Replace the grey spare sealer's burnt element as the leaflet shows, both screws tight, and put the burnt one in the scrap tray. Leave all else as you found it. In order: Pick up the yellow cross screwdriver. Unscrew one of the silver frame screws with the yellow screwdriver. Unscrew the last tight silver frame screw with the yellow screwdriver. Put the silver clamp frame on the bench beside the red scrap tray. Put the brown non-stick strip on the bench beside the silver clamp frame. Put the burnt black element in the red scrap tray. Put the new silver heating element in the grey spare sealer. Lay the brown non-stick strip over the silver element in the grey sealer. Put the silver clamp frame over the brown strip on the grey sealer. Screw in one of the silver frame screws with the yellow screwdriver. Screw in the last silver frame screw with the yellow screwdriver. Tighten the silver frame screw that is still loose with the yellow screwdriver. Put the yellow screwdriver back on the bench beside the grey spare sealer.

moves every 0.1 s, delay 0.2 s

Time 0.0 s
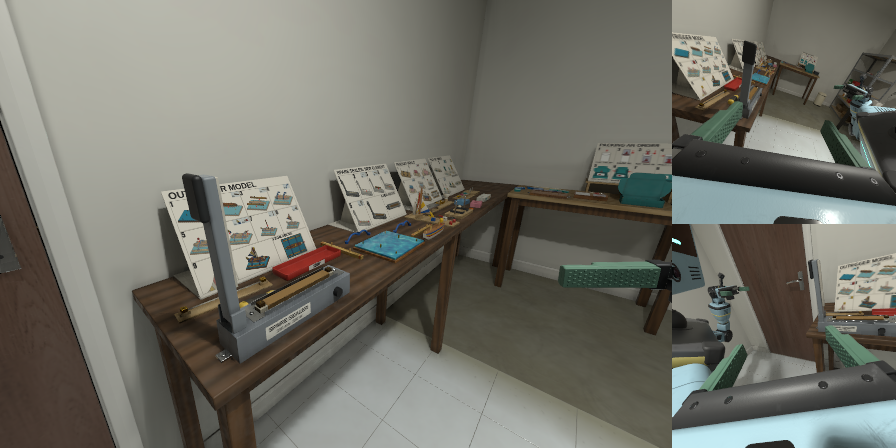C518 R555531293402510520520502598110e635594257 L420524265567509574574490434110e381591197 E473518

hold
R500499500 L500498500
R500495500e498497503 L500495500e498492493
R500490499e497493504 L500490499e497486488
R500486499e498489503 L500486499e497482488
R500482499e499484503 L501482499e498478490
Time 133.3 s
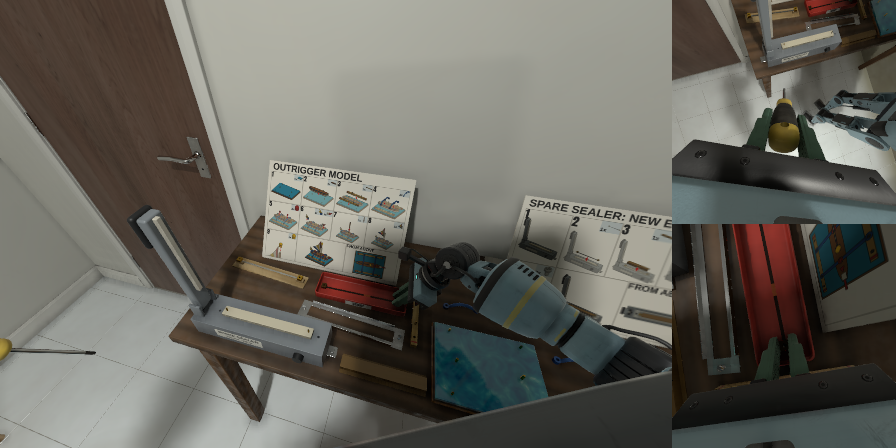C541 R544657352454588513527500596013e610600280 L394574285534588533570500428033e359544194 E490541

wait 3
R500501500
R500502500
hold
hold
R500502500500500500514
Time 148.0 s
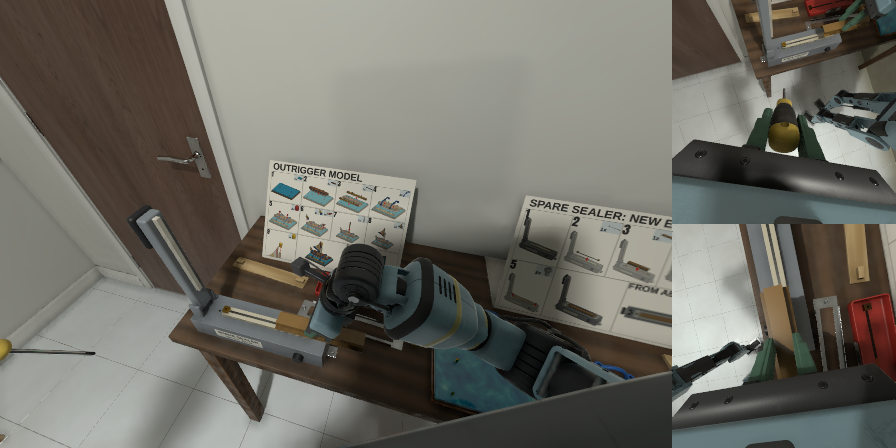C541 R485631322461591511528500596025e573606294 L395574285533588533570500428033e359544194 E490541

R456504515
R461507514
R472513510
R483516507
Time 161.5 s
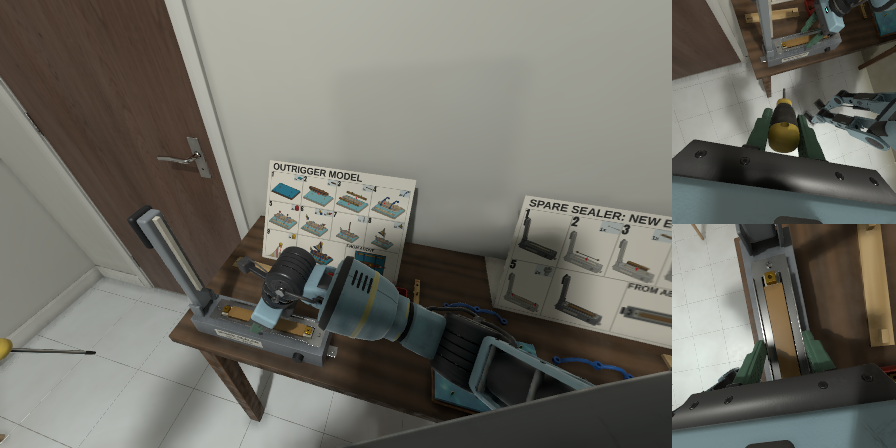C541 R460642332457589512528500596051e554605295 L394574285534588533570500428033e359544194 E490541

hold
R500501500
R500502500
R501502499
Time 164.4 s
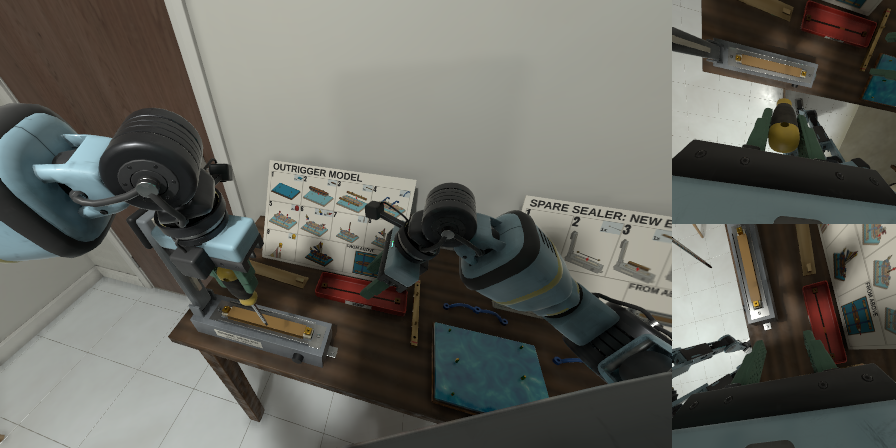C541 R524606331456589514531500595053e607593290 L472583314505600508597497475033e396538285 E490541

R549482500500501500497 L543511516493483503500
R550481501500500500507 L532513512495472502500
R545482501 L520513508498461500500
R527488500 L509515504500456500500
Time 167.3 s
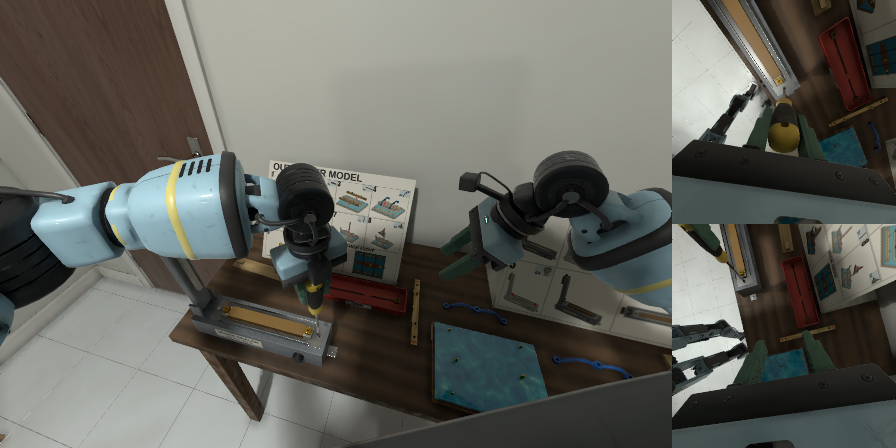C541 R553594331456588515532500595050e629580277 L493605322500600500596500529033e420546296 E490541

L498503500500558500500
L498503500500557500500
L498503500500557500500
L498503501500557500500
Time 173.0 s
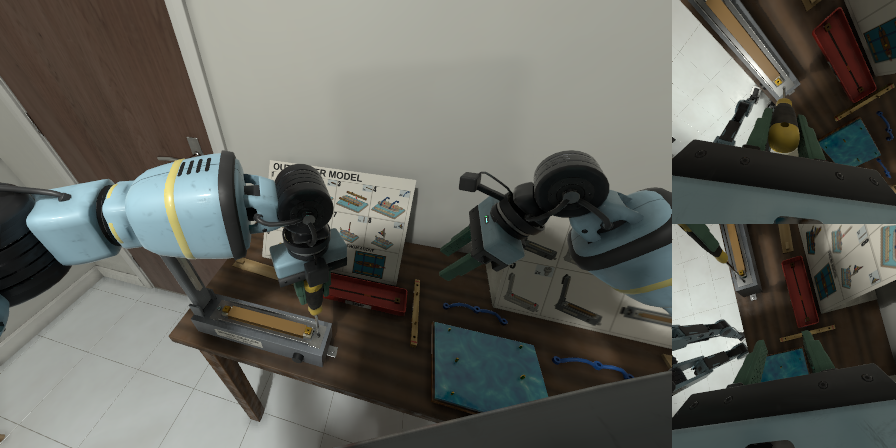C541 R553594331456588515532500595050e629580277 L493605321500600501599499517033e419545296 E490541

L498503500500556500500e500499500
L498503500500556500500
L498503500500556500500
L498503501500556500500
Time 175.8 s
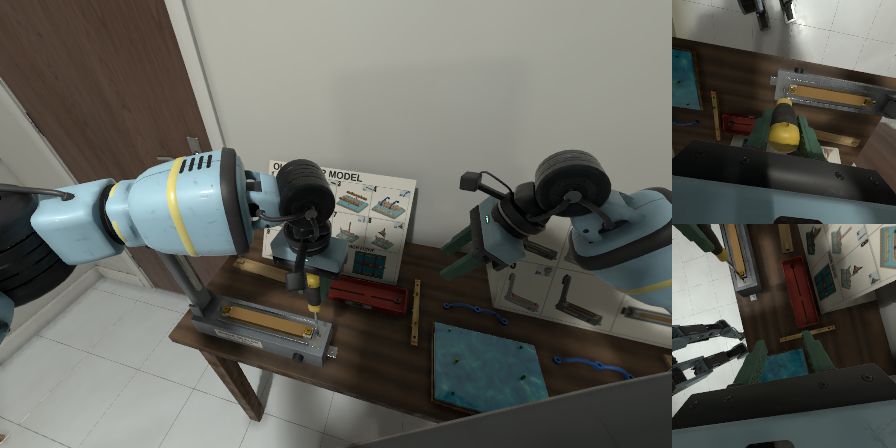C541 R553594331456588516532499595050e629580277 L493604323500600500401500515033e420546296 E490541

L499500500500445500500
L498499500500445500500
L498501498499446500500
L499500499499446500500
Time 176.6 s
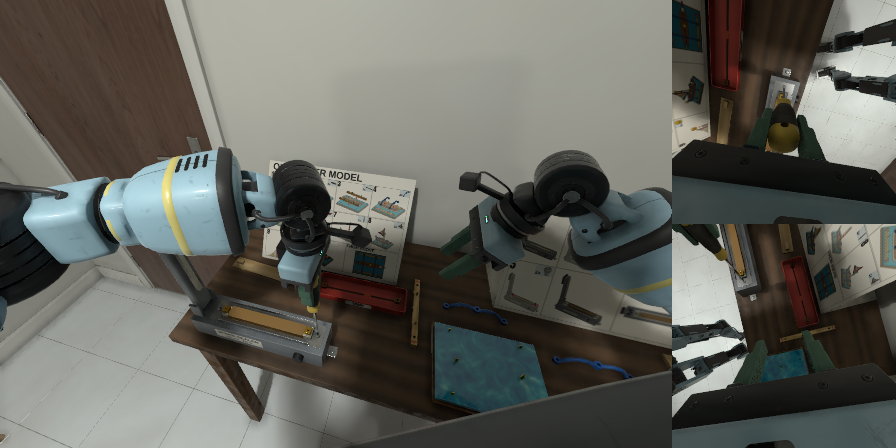C541 R553594331456588515532500595050e629580277 L492604322500600500494500400033e419545296 E490541

L500500499500446501500
L501500499499446501500
L501500499499446500500e501496500
L501500499500445500500
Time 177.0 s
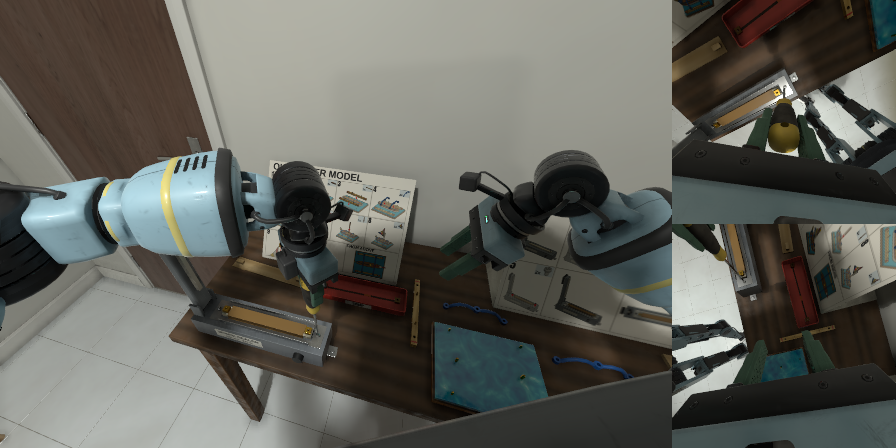C541 R553594331456588515532500595050e629580277 L492604322500600500569500427033e419544296 E490541

L501499499500445500500
L501500499499445500500
L502500500499446501500
L502500501499446501500
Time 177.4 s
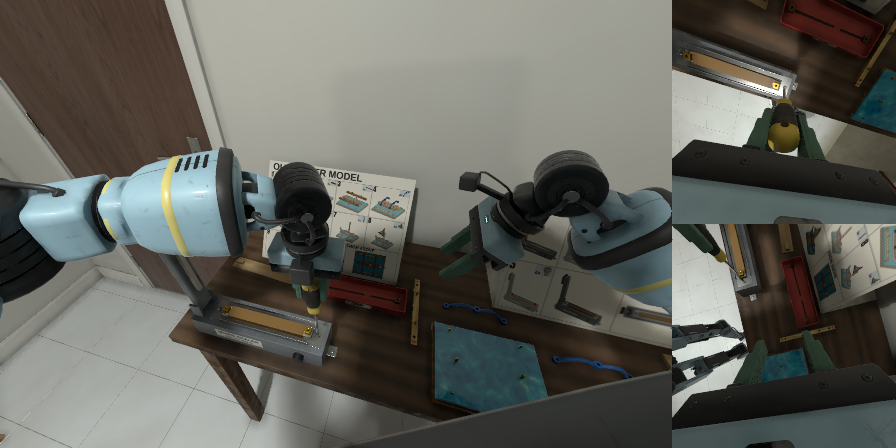C541 R553594331456588515532500595050e629580277 L492605321500600500600500502033e419543296 E490541

L501500501499445501500
L501500500500445500500
L501500500500450500500
L500503501499469500500
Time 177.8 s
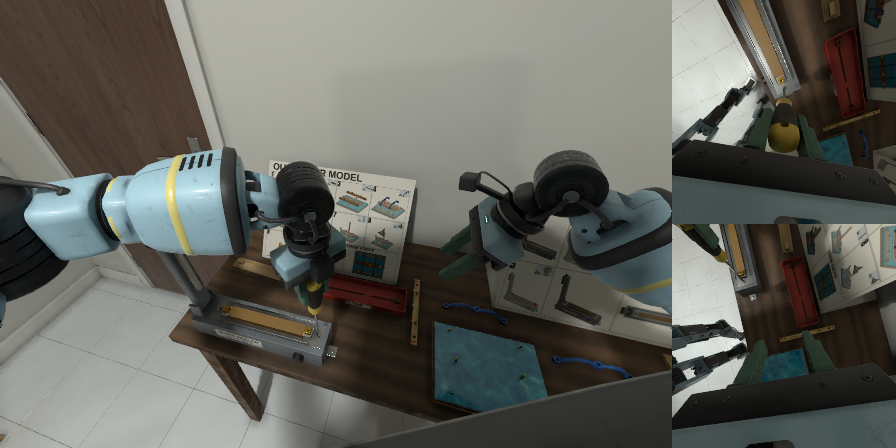C541 R553594331456588515532500595050e629580277 L493605321500600500566500575033e420543296 E490541

L500505500499492500500
L500504499500521500500
L499504499500544500500
L499504499500554500500e499500500
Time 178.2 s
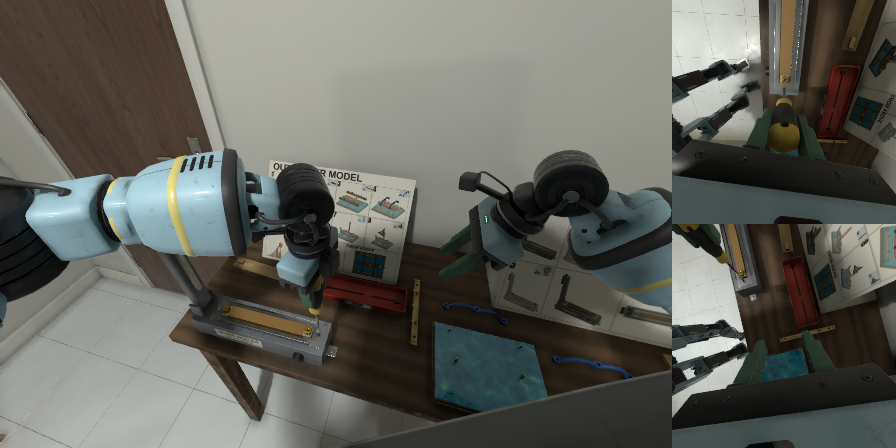C541 R553594331456588515532500595050e629580277 L493605322500600500555499584033e420543296 E490541

L498503499500556500500
L498503499500556500500
L498503499500556500500
L498503500500556500500
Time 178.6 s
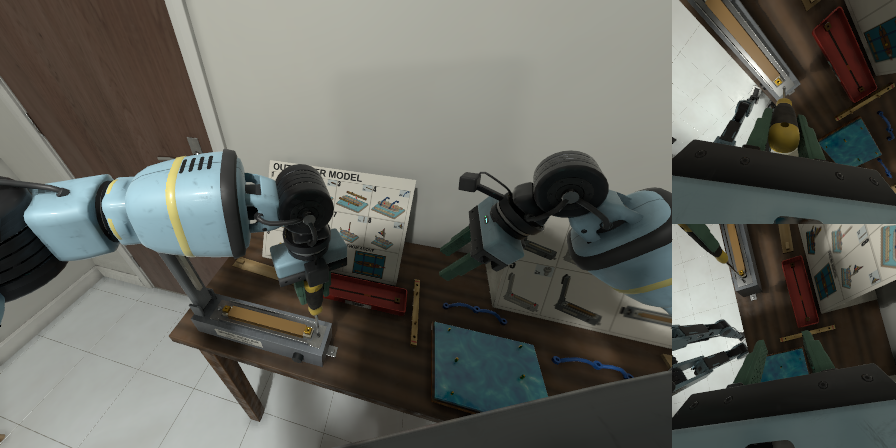C541 R553594331456588515532500595050e629580277 L493605322500600500599500517033e419543296 E490541

L498503500500556500500
L498503500500555500500
L498503500500556500500
L498503501500556500500
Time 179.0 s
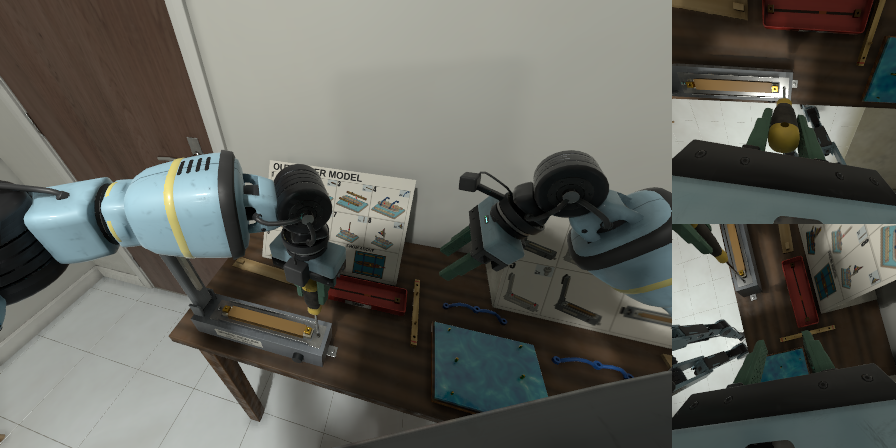C541 R553594331456588515532500595050e629580277 L492606322500600500579500439033e419544296 E490541

L498503501500556500500
L499503501500556500500e501499500
L499503501501556500500
L500503501501556500500
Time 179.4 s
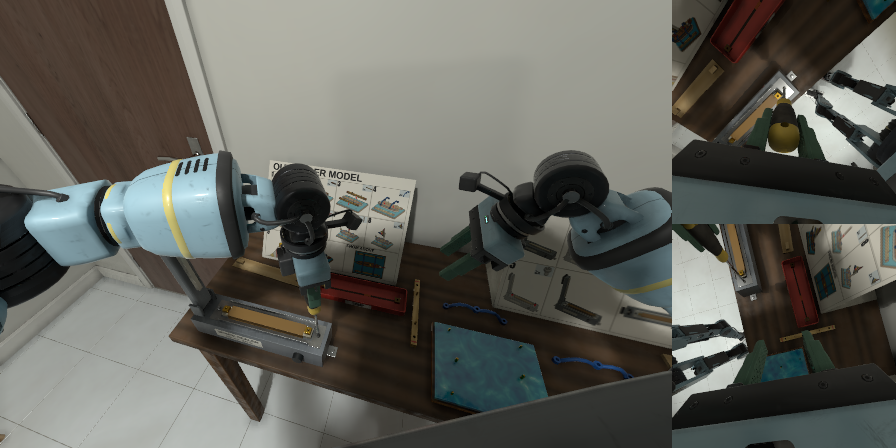C541 R553594331456588515532500595050e629580277 L492606322501600500507500400033e419545296 E490541

L500503501501556501500
L500503501500556501500
L500503501500556500500
L500503501501556500500
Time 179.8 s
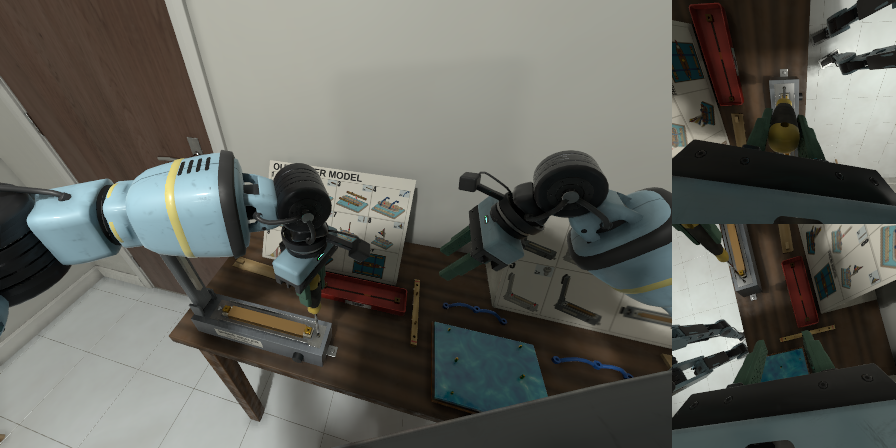C541 R553594331456588515532500595050e629580277 L492606323500600500431500428033e419545296 E490541

L501503500501557500500
L501503500501556500500
L501503500501556500500
L501503500501555500500
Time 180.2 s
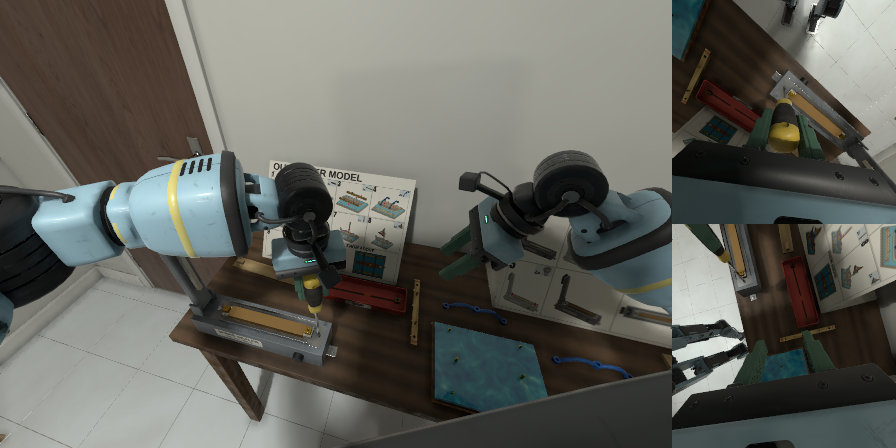C541 R553594331456588515532500595050e629580277 L493606323501600500400501503033e420546296 E490541

L501503499501552500500
L500503499500533500500
L500503500500513500500
hold
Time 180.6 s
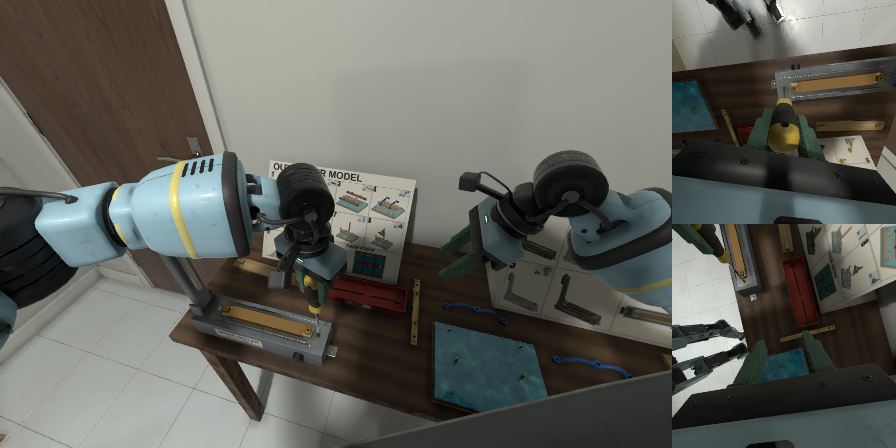C541 R553594331456588515532500595050e629580277 L493606323500600500425500566033e420546296 E490541

hold
L500498500500497501500e501495501
L500495500500491501500e500493501
L499496500500473500500e500495500
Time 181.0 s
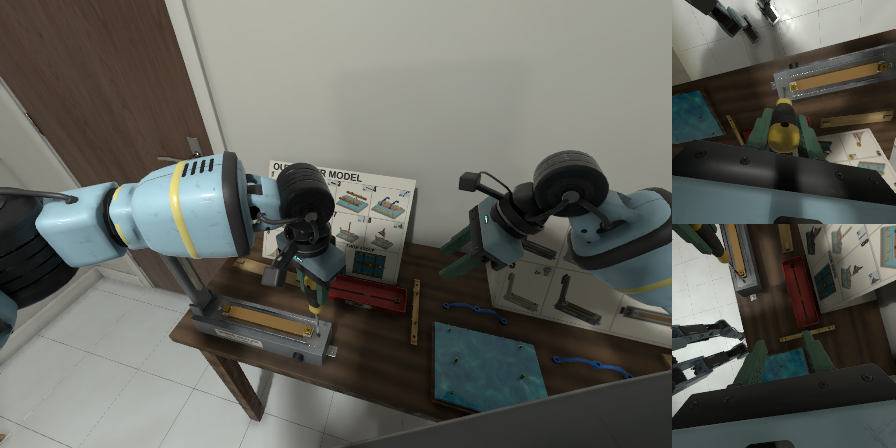C541 R553594331456588515532500595050e629580277 L493605323500600500425500566033e420546296 E490541

L499499500500456500500
L499500501499448500500
L499501501499446500500
L499500500499445500500
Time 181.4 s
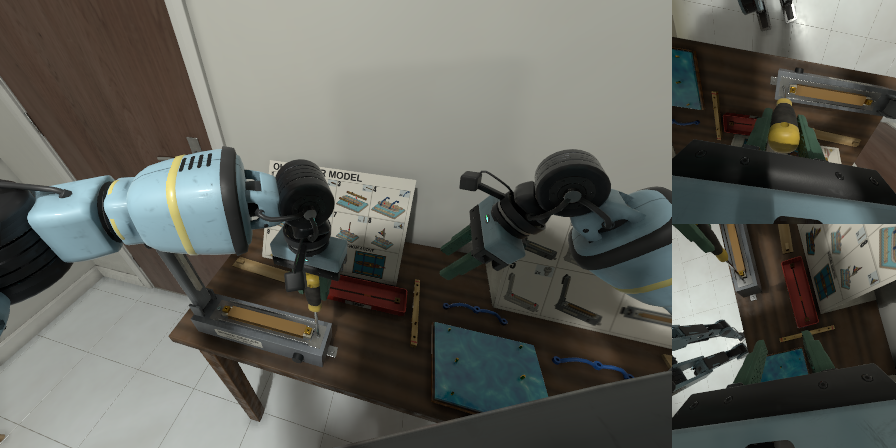C541 R553594331456588516532499595050e629580277 L493605323500600500401500515033e420544296 E490541

L498500499499445500500
L498500499499445500500
L499500499500446501500
L499500499500445501500
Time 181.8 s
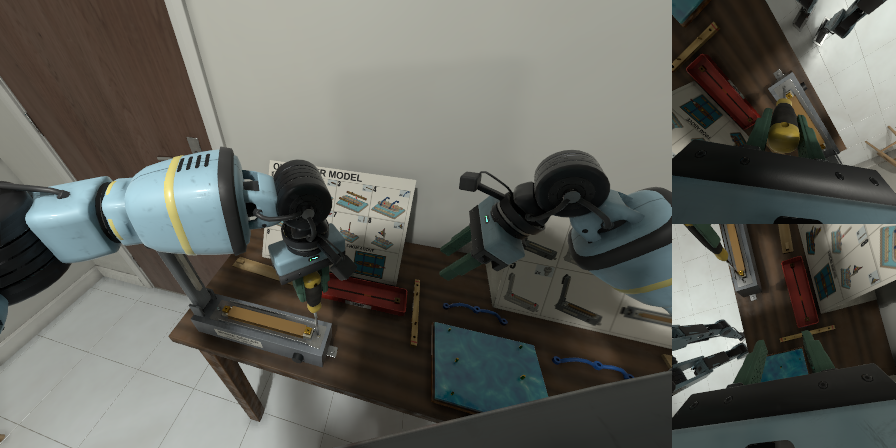C541 R553594331456588515532500595050e629580277 L492605323500600500422500437033e419544296 E490541

L499500499499445500500
L499500499499446500500
L500500499499446500500e500495500
L501500499500446501500
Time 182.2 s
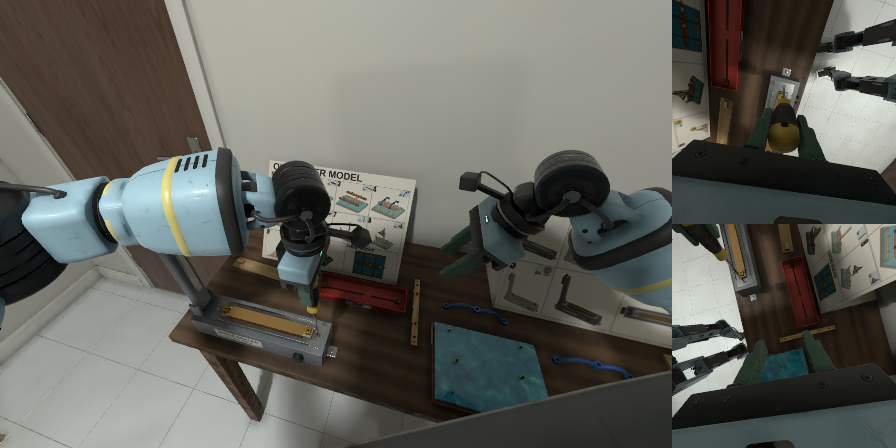C541 R553594331456588515532500595050e629580277 L492605322500600500494500400033e419544296 E490541

L501499499500445501500
L500500498499445500500
L500500498499445500500
L501500499499446501500
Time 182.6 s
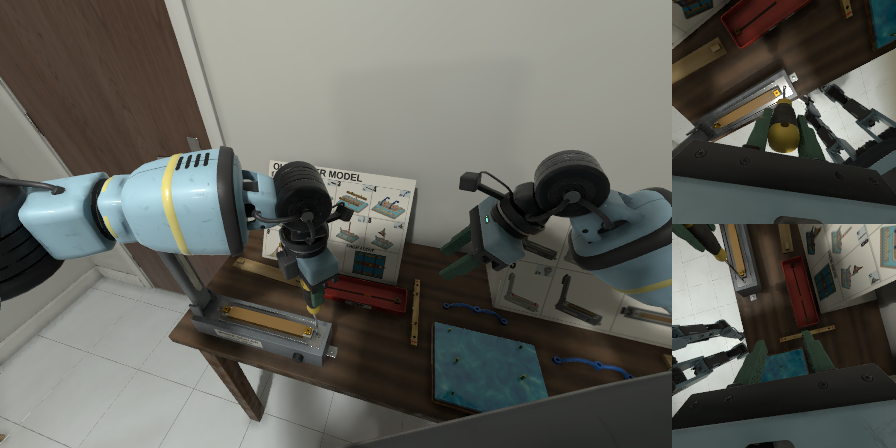C541 R553594331456588515532500595050e629580277 L492604322500600500569500428033e419542296 E490541

L502500499499446501500
L502500500500445500500
L502500500500445500500
L501500500499446501500
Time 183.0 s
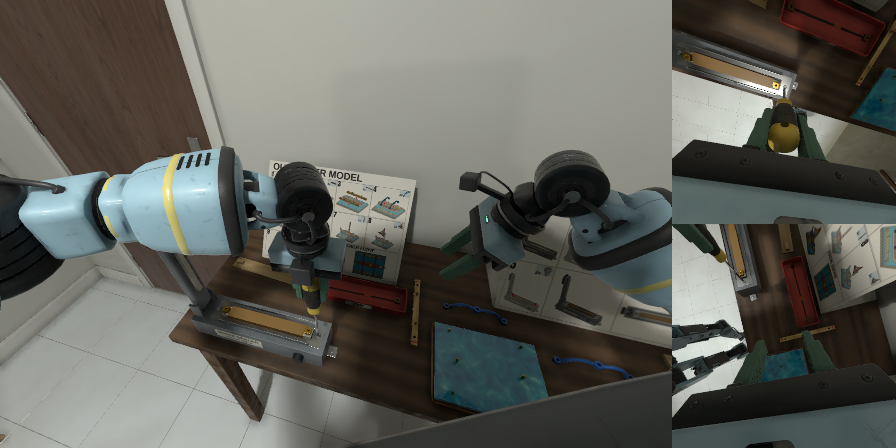C541 R553594331456588515532500595050e629580277 L493605321500600500600500502033e419542296 E490541

L501500500499445501500
L502499501500445500500
L502500501500449500500
L500503500499469500500
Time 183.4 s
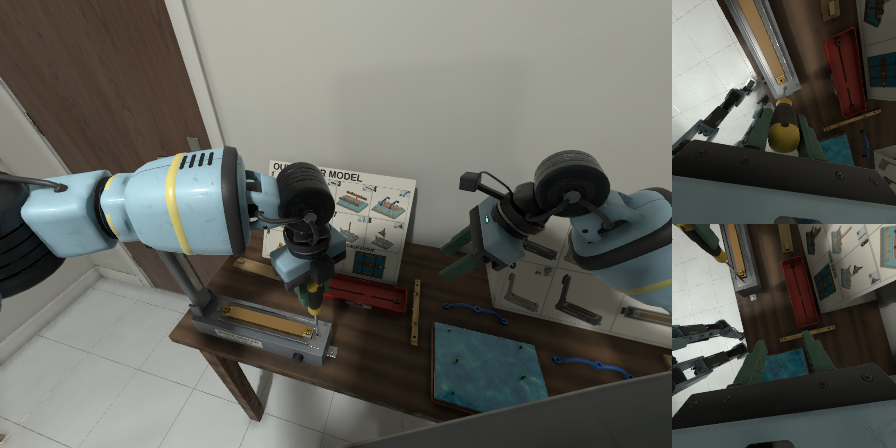C541 R553594331456588515532500595050e629580277 L493605321500600500566500575033e420541296 E490541

L500505500499493500500e501499500
L499504499500522500500
L499504498500544500500
L498504499500553500500
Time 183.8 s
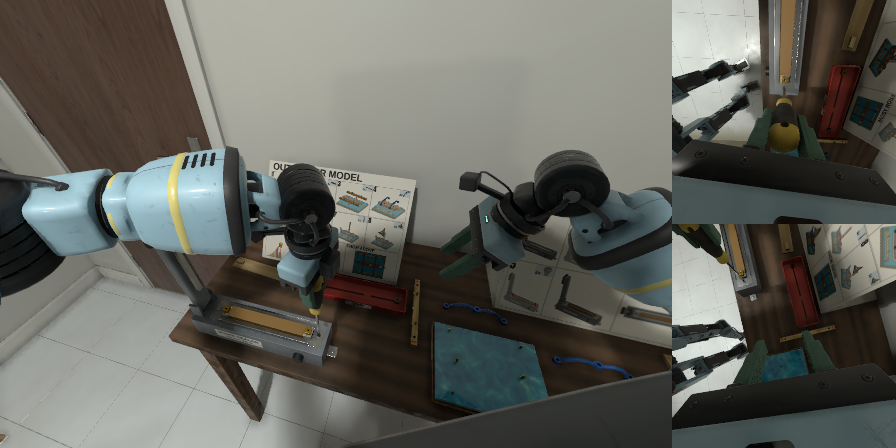C541 R553594331456588516532499595050e629580277 L493605322500600501556500583033e420541296 E490541

L498503499500556500500
L498503499500556500500
L498503499500556500500
L498503500500556500500
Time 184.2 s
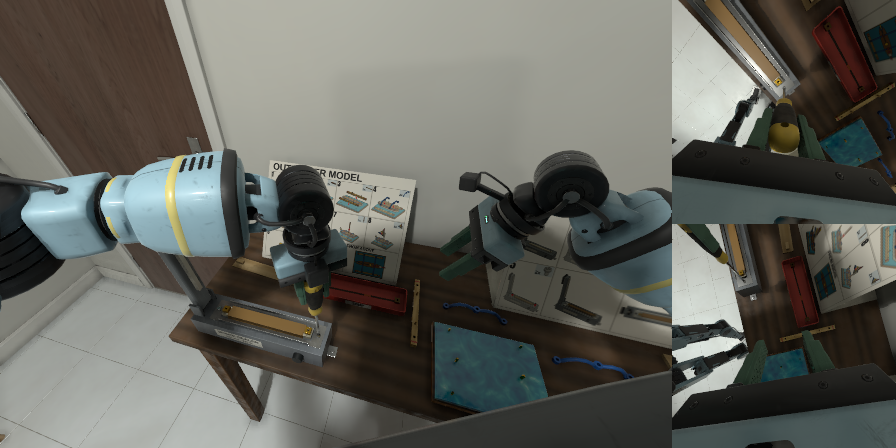C541 R553594331456588515532500595050e629580277 L493606321500600501599500517033e420542296 E490541

L498503500500557500500
L498503500500556500500
L498503501500555500500e500500500
L498503501500556500500
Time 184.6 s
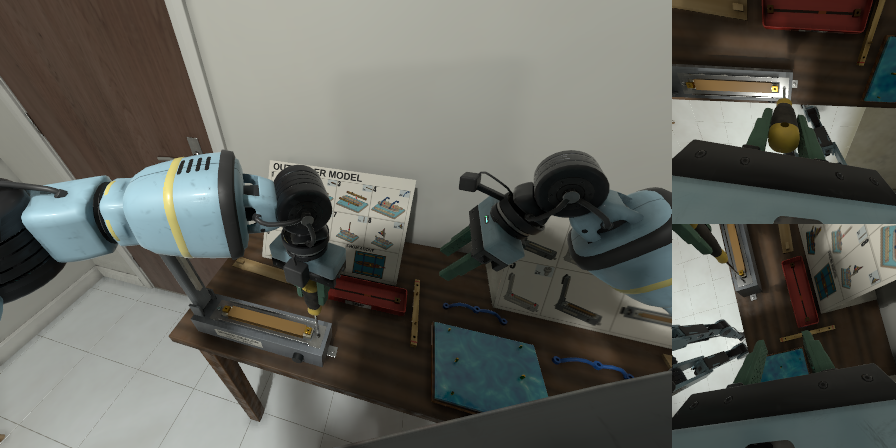C541 R553594331456588515532500595050e629580277 L492606322500600501579500438033e419544296 E490541

L499503501500557500500
L499503501500556500500
L499503501500556500500
L499503501501556500500
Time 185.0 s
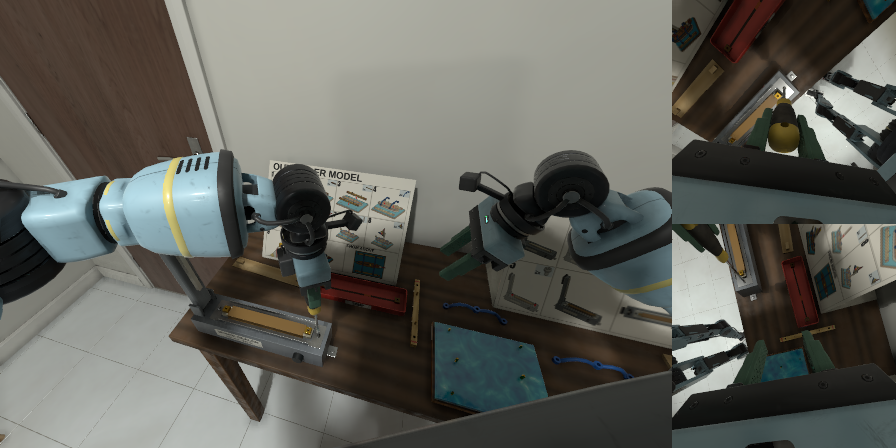C541 R553594331456588515532500595050e629580277 L492606322501600500507500400033e419544296 E490541

L500503501501557500500
L500503501500556500500
L500503501500556500500
L501503501501556500500e502499501
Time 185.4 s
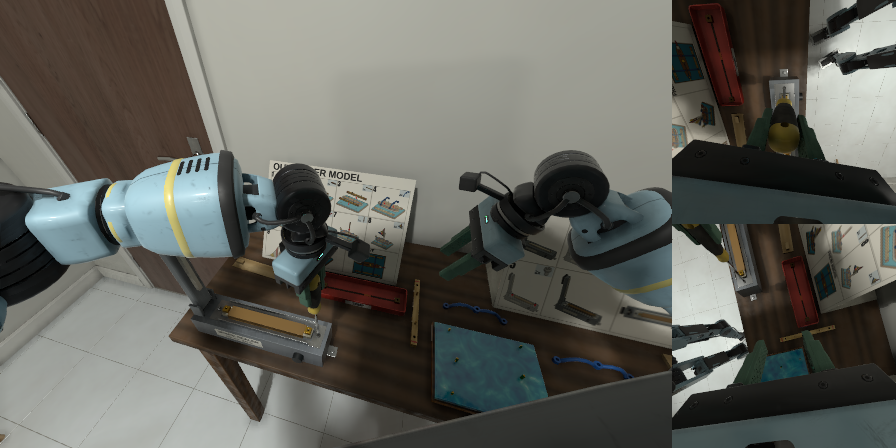C541 R553594331456588515532500595050e629580277 L492606323501600500431500428033e419545296 E490541

L501503500501556500500
L501503500501555500500
L501503500501556500500
L501503500501556500500
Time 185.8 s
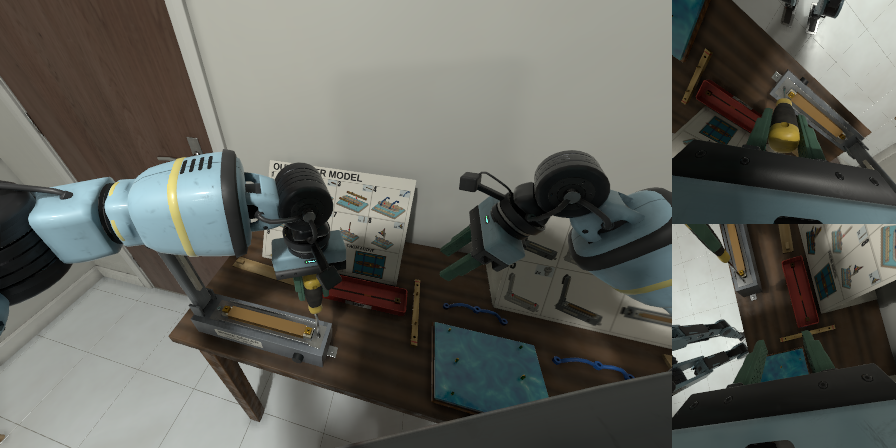C541 R553594331456588515532500595050e629580277 L493606323500600500400500502033e420545296 E490541

L501503499501552500500
L500503499500534500500
L500503500
L500503500500503500500
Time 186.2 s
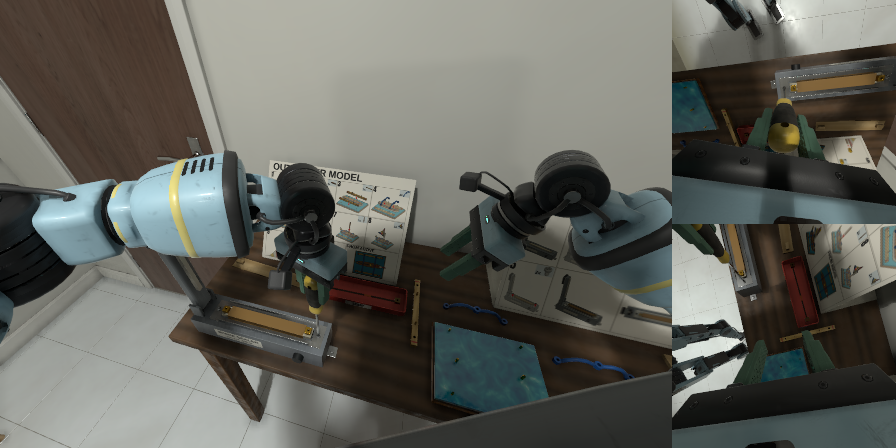C541 R553594331456588515532500595050e629580277 L493606322500600500425500566033e420545296 E490541

hold
L500502500500500500500
L500498500500497500500
L500495500500492500500
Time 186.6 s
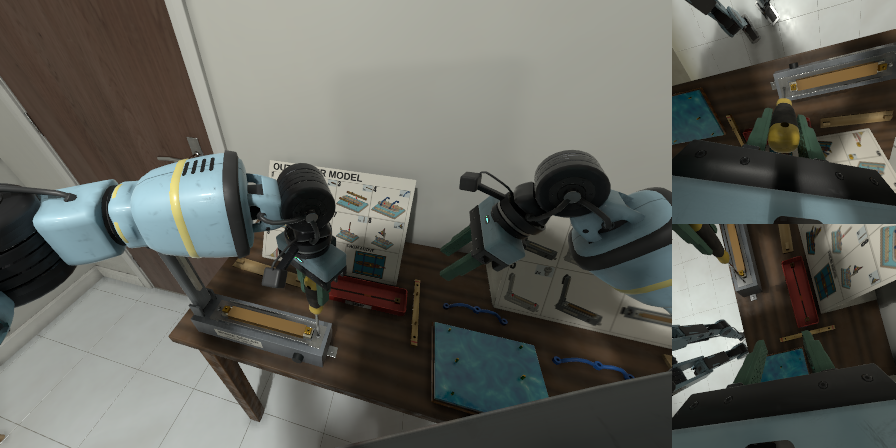C541 R553594331456588515532500595050e629580277 L493606322500600500426500567033e420545296 E490541

L499496500500474500500
L499500500499455501500
L498501501499447501500e500497500
L498500501499446500500
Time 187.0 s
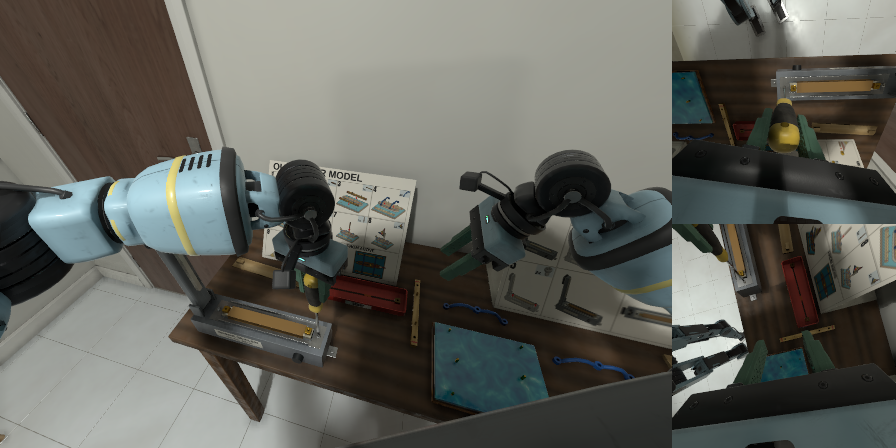C541 R553594331456588516532499595050e629580277 L493604322500600500406500534033e420545296 E490541

L499500500500446500500
L499500499500446500500
L499500499499445500500
L499500500499445500500
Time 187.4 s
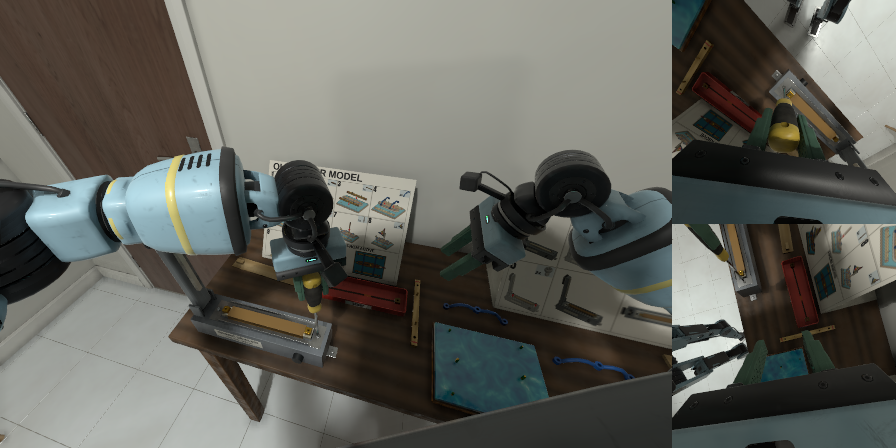C541 R553594331456588515532500595050e629580276 L492605322500600500411500454033e420544296 E490541

L499500500499446501500
L499500499500446501500e499495499
L499500498500445500500
L499499498499445500500
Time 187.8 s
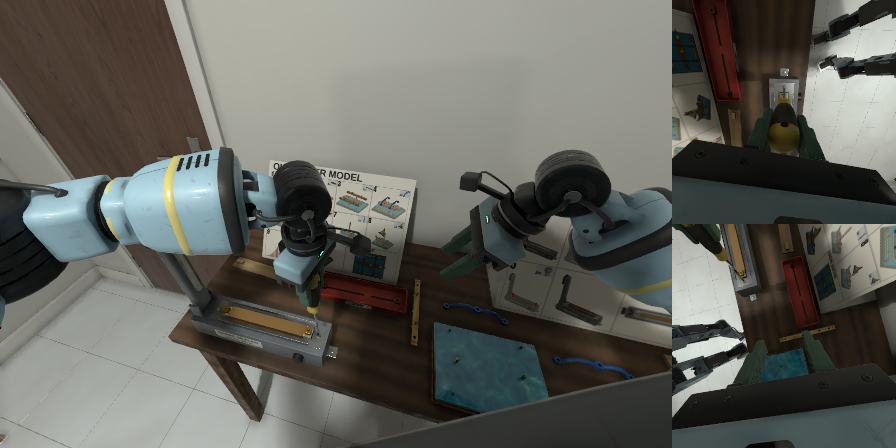C541 R553594331456588516532499595050e629580277 L492605322500600500483500401033e419543296 E490541

L500500498499445500500
L501500499499446501500
L501500499499446501500
L501500499500445501500
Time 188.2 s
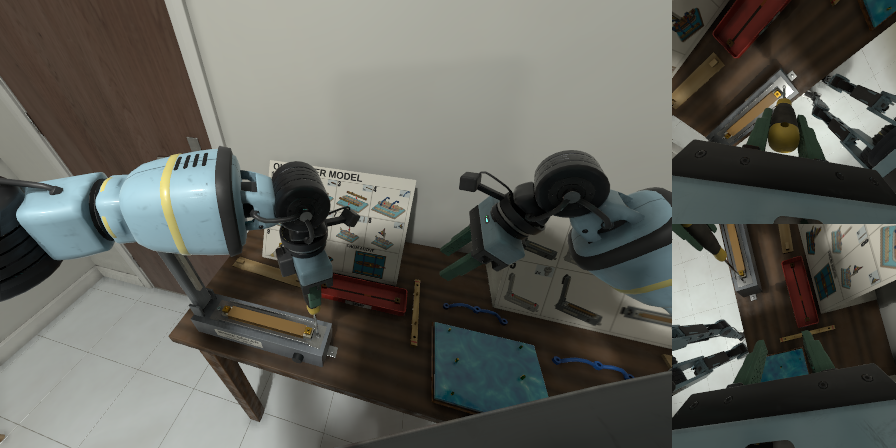C541 R553594331456588515532500595050e629580277 L492605322500600500553500415033e419542296 E490541

L501500499500446500500e501495500
L501500499499446500500
L501500499499446500500
L502500500499446501500
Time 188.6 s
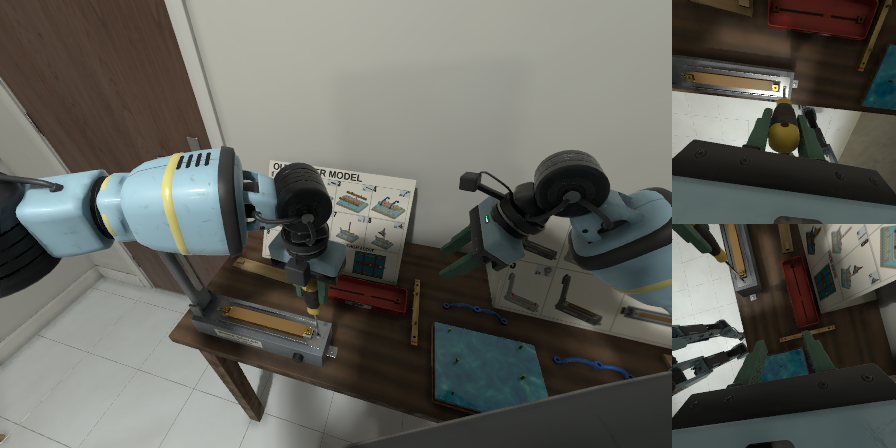C541 R553594331456588515532500595050e629580277 L492605321500600500598500482033e419541296 E490541

L502500500500446501500
L501500500500446501500
L501500501499445500500
L502500501499449500500
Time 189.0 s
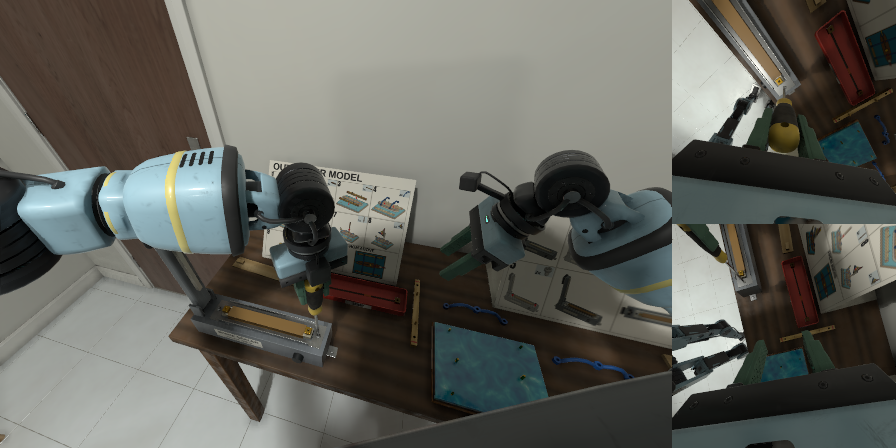C541 R553594331456588515532500595050e629580277 L493605321500600500581500559033e420540296 E490541

L501503500500469500500
L500505500500493500500
L499504499500521500500
L499504499500544500500
